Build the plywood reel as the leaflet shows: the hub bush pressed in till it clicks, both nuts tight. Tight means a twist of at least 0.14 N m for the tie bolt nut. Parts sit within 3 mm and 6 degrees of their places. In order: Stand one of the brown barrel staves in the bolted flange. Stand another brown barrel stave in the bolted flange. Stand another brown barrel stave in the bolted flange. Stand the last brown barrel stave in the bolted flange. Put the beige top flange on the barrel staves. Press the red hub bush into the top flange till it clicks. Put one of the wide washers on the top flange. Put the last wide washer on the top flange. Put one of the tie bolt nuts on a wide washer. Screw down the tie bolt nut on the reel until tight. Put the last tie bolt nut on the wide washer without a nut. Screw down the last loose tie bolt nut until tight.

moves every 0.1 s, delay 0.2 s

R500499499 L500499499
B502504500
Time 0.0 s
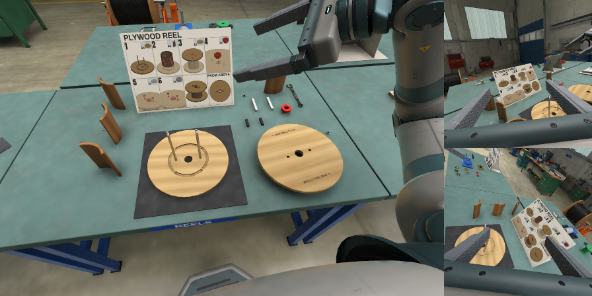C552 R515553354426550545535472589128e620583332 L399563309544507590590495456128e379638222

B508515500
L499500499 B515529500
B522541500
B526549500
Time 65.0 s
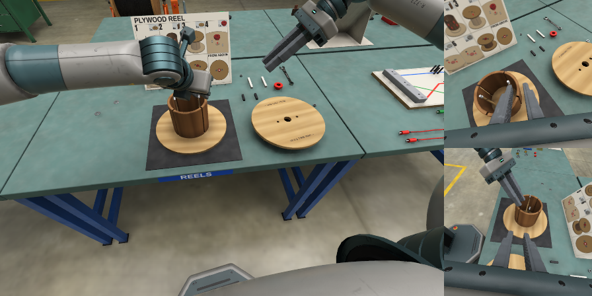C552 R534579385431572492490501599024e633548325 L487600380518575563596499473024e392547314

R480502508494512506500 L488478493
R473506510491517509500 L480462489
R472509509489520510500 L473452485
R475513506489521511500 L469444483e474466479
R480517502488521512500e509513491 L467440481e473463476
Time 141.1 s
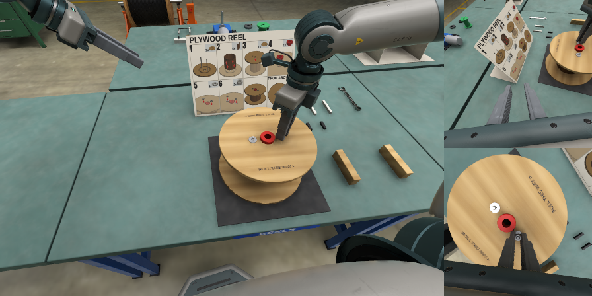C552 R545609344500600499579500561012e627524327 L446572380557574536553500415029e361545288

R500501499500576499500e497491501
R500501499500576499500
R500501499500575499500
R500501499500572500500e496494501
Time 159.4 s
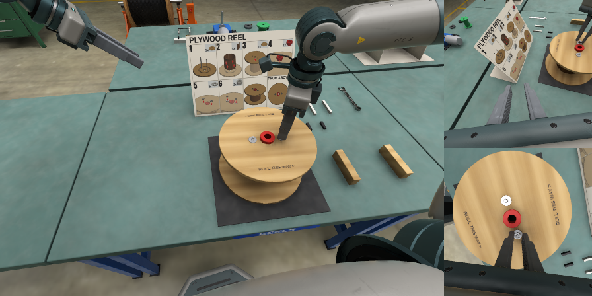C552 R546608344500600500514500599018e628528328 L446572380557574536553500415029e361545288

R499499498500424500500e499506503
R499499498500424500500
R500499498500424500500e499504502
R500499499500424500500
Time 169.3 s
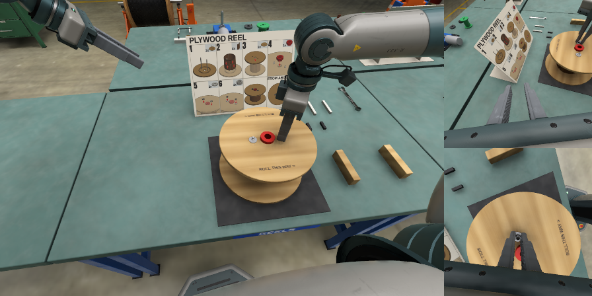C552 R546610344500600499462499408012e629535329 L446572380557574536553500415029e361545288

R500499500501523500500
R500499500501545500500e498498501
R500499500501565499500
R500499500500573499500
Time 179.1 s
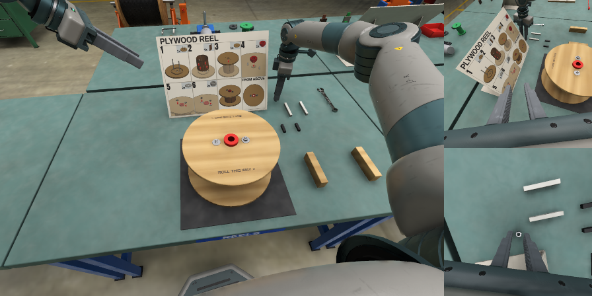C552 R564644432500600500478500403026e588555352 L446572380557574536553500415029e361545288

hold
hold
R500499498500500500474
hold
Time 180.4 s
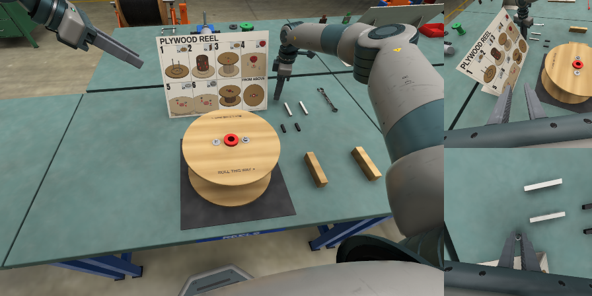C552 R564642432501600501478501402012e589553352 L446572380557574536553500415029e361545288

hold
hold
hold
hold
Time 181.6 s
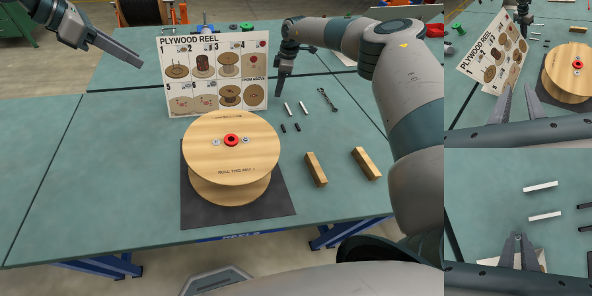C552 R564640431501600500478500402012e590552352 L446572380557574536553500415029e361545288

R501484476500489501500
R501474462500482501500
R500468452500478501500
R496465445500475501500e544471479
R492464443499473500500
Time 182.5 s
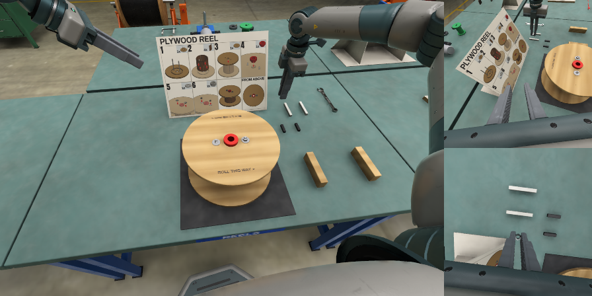C552 R562625408500600502517502402012e614537340 L446572380557574536553500415029e361545288

R477467444499472500500
R475468444499472500500
R472469445499473500500e503484494
R470470445499473499500e498483497
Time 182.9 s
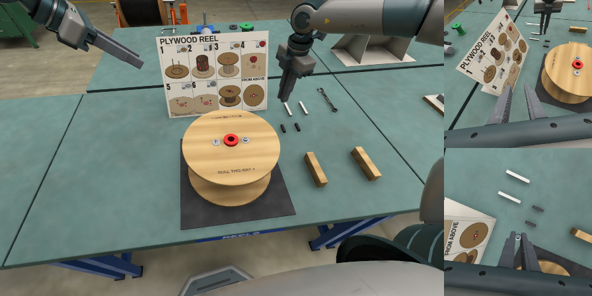C552 R556615392499600502545502411012e620532335 L446572380557574536553500415029e361545288

R468472446499473499500e493482500
R466473447499472499500
R464475448499473500500
R462476449499473500500
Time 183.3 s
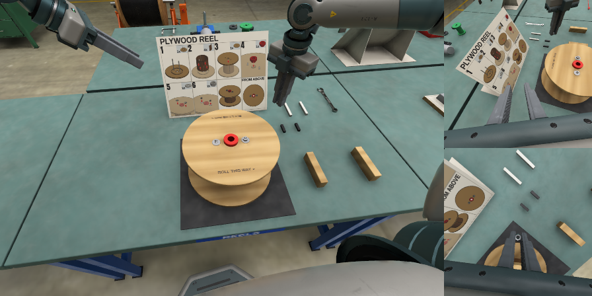C552 R547606375500600501569501427012e620527333 L446572380557574536553500415029e361545288

R460479450499473500500
R457482451499473500500
R455485452499472500500e466483515
R452489455499473500500
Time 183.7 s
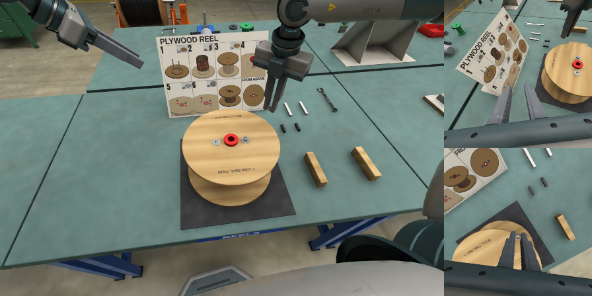C552 R535599360500600501587501450012e615522335 L446572380557574536553500415029e361545288

R449494458499473500500
R447500462499473500500
R445508468499473501500
R445515474499473501500e442504523
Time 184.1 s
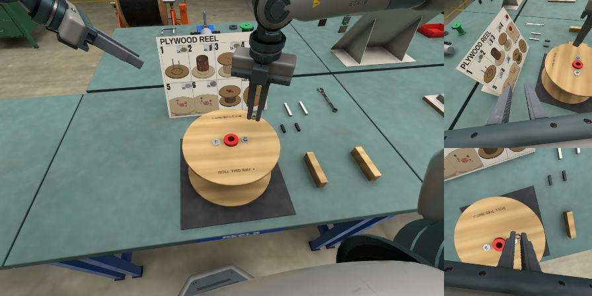C552 R520596347500600501597500477012e602517341 L446572380557574536553500415029e361545288

R450520483500476501500e446508520
R458522490500476501500e453511517
R472517495500464501500e470514512
R485510497500449501500
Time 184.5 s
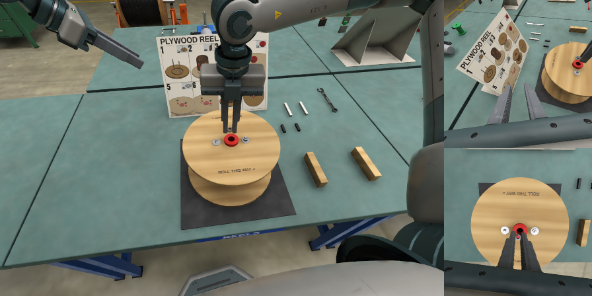C552 R504601340500600500600500505012e585518348 L446572380557574536553500415029e361545288

R495503499500436501500
R499500499501430501500
R501499499501427500500e501514504
R501500499501426500500
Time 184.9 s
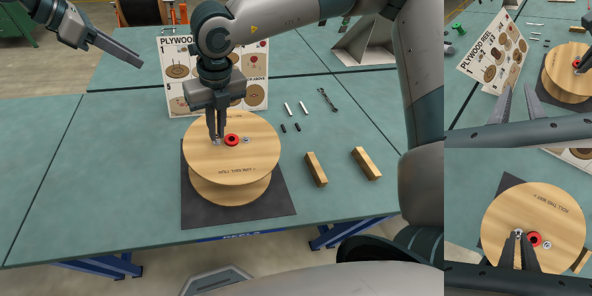C552 R498604339500600500584500554012e582523350 L446572380557574536553500415029e361545288

R501500499500426500500
R501499499500426500500e501513503
R500499499500426500500
R501499499500426500500
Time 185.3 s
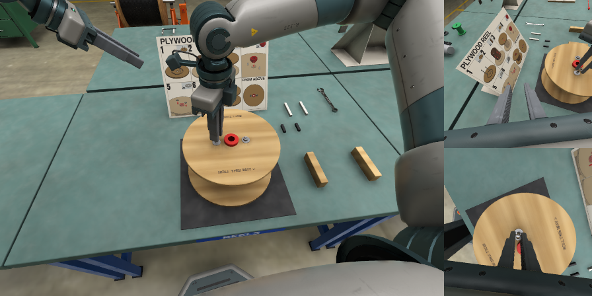C552 R498604339500600500521500598012e582527351 L446572380557574536553500415029e361545288

R501499499500426500500e498510502
R501500499500426500500
R500499499501426500500
R500499499501426500500
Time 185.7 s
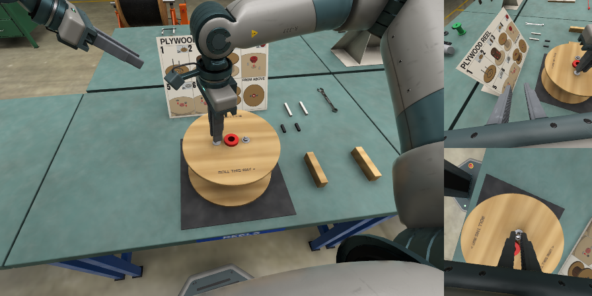C552 R498604339500600500445500584012e582530352 L446572380557574536553500415029e361545288

R501499499500426500500e498510502
R501499499500426500500
R501499499500426500500
R501500499500426500500e499511502
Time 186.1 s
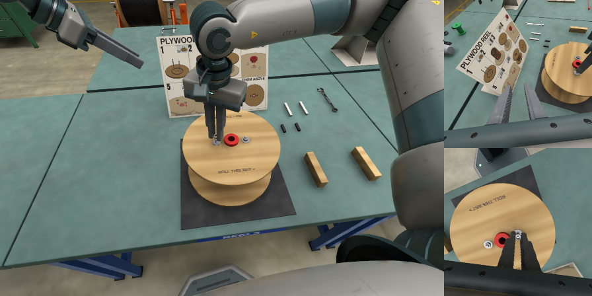C552 R498604339500600500402500520012e582533352 L446572380557574536553500415029e361545288

R500500499501426500500
R501500499501426500500
R500499499501425500500e500510502
R500499499500429500500
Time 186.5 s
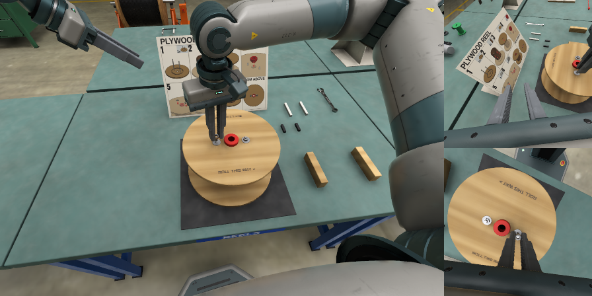C552 R498604339500600500417500445012e582536353 L446572380557574536553500415029e361545288

R501499499500447500500
hold
R501499499501487500500
hold
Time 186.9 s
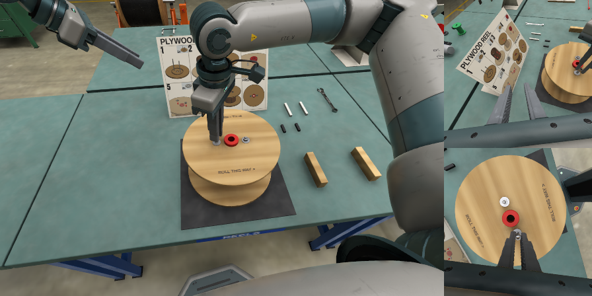C552 R498604339500600500471500404012e582539353 L446572380557574536553500415029e361545288

hold
hold
hold
hold
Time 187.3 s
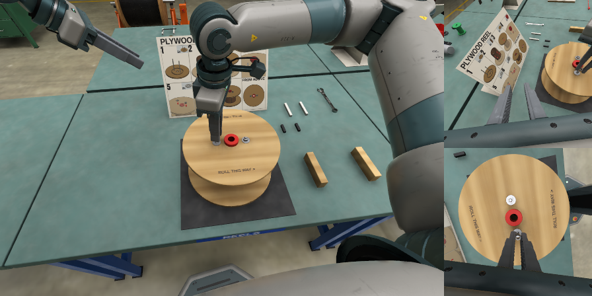C552 R498604339500600500478500403012e582539353 L446572380557574536553500415029e361545288

R501500499
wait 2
R501504501499499500500
R500507502
R500509502
R500507501
R500506500
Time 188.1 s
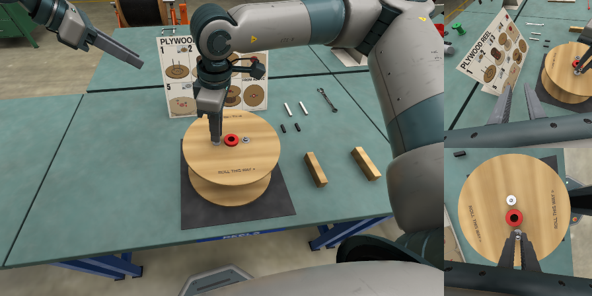C552 R498606340500600500478499402012e582540353 L446572380557574536553500415029e361545288

R501505499
R501506499
R501507499
hold
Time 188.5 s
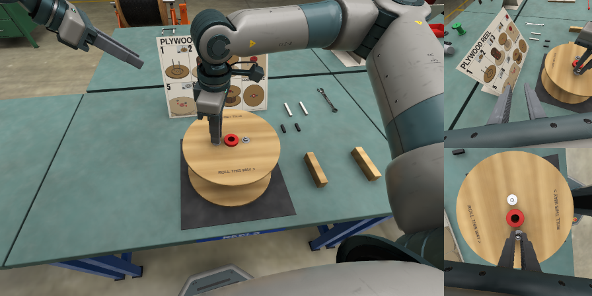C552 R498607340500600500479500402012e582541353 L446572380557574536553500415029e361545288

hold
R501507499
hold
hold
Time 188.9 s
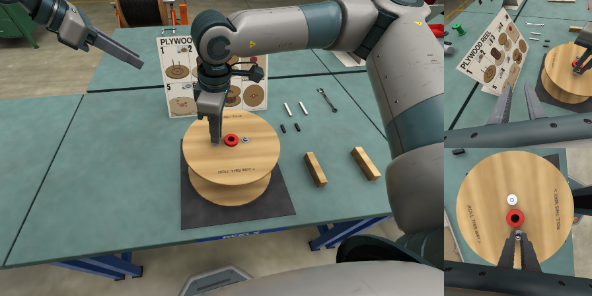C552 R498608341500600500479500402012e582541354 L446572380557574536553500415029e361546289

R501499499
R501492499e498492499
R501490499
hold
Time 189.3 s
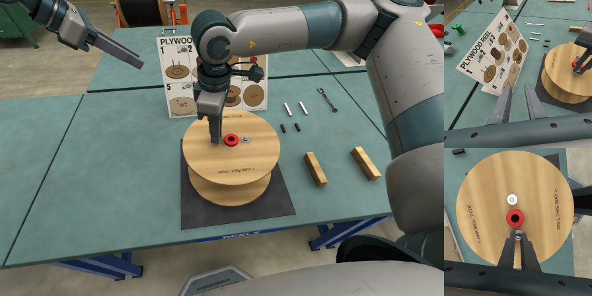C552 R498607340500600499479499402012e582541354 L446573380557574536553500415029e361546288

hold
hold
hold
hold
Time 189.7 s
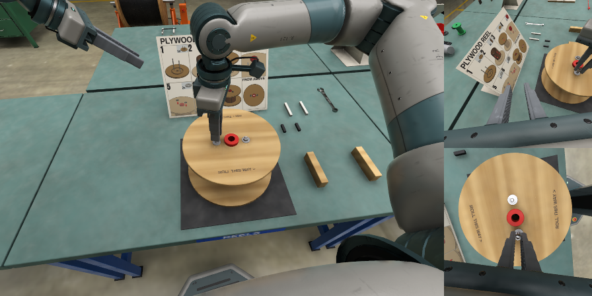C552 R498605340500600499479499402012e582538353 L446572380557574536553500415029e361545288

R500502499
R500504499501501500500
R501506498
R501505499
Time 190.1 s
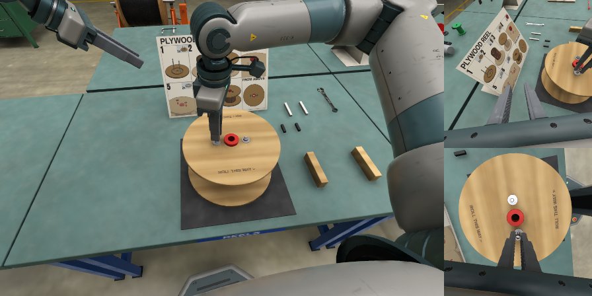C552 R498605340500600499478499402012e582539353 L446572380557574536553500415029e361545288

R501504500
R500503500
hold
R499501499
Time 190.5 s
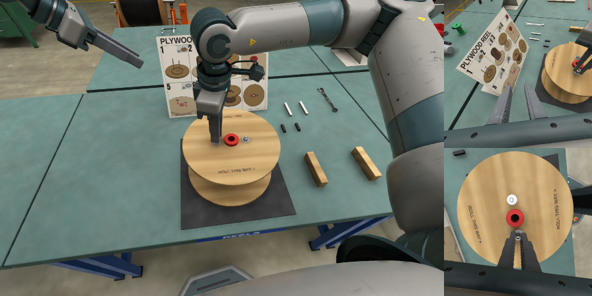C552 R498607340500600500478500403012e582540353 L446572380557574536553500415029e361545288

R499500498
R500500497
R501500497
R502501497
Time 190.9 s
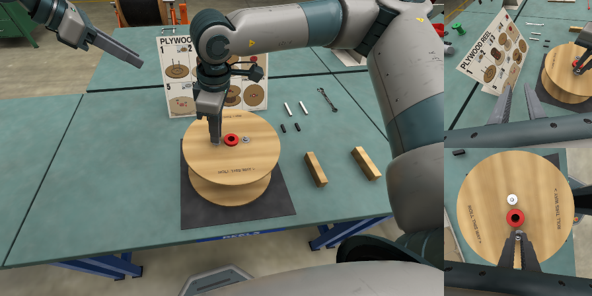C552 R498607340500600500478500403012e582540353 L446572380557574536553500415029e361545288

R503501498
R503501499
R503501500
hold
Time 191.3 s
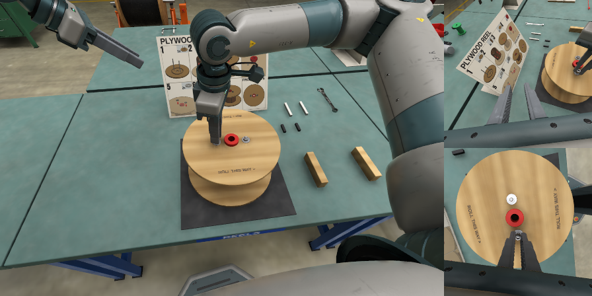C552 R498607340500600500478500403012e582540353 L446572380557574536553500415029e361545288

R500499502
hold
R500500501
R500500500
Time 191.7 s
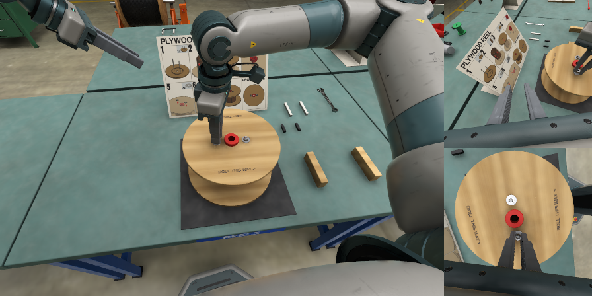C552 R499608340500600500478500402012e582540353 L446572380557574536553500415029e361545288

R500502500
R500503500
R501503500
hold
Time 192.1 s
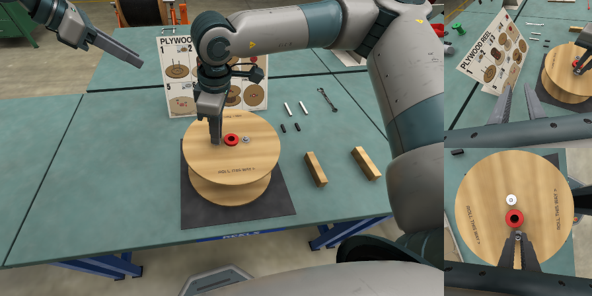C552 R498608340500600500478500403012e582541353 L446572380557574536553500415029e361545288

hold
R501500500500523500500
R501500500500546500500
R501500500500566500500e500496500
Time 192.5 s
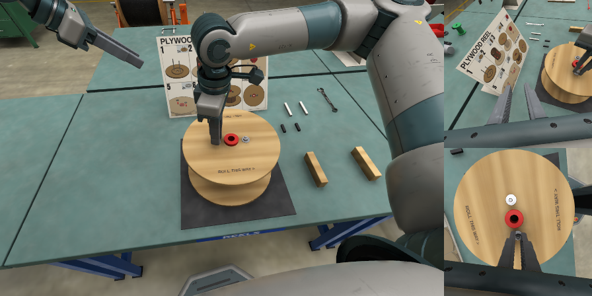C552 R498609340500600500475500403012e582541354 L446572380557574536553500415029e361545288

R501500500500575500500
R501500500500578500500e499492499
R501500500500579500500
R501500500500578500500
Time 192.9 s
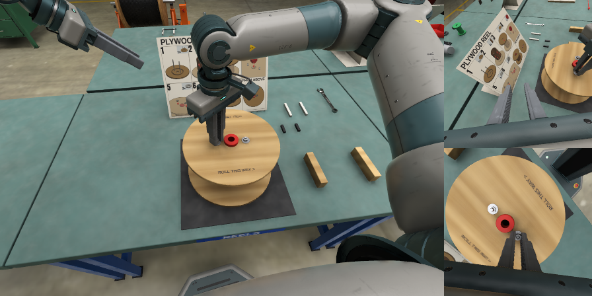C552 R498609340500600500417500445012e582540353 L446573380557574536553500415029e361546288

R501500500500578500500e498494499
R501500500500578500500
R501500500500579500500
R501500500500579500500e498493499
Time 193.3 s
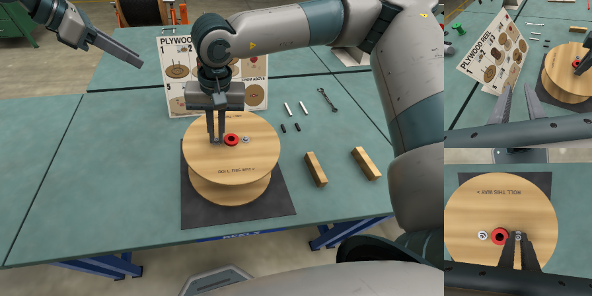C552 R498609340500600500403500524012e582537353 L446572380557574536553500415029e361545288

R501500500500579500500
R501501500500578500500
R501501500500578500500e499493499
R501501500500578499500
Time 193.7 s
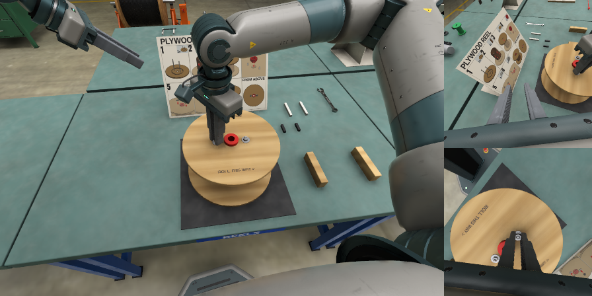C552 R498609340500600500452500588012e582535353 L446572380557574536553500415029e361545288

R501501500500579499500
R501501500500579499500e497491499
R501501500501579500500
R501501500501579500500
